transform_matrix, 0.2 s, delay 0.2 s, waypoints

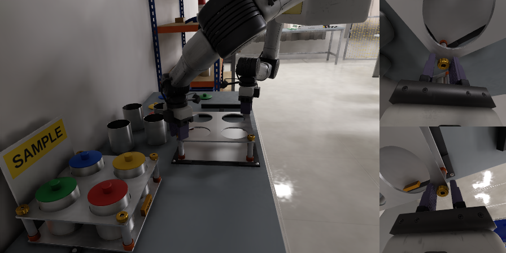R 210 -30 100, 1 0 -100, -35 -94 0, 32. L 478 171 103, 0 0 -100, -64 77 0, 32. Base. Camera 421 908 471, 3 -91 -42, -100 0 -5
right matrix: 0.935 -0.354 0.007 0.210 -0.354 -0.935 -0.005 -0.030 0.009 0.002 -1.000 0.100; gripper: 0.032
left matrix: -0.765 -0.644 0.002 0.478 -0.644 0.765 -0.001 0.171 0.000 -0.002 -1.000 0.103; gripper: 0.032
base: 0.000 0.000 0.000

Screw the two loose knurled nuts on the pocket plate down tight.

right matrix: 0.838 0.546 -0.002 0.210 0.546 -0.838 -0.002 -0.030 -0.003 0.001 -1.000 0.100
left matrix: -0.077 -0.997 0.000 0.477 -0.997 0.077 -0.001 0.171 0.001 0.000 -1.000 0.102
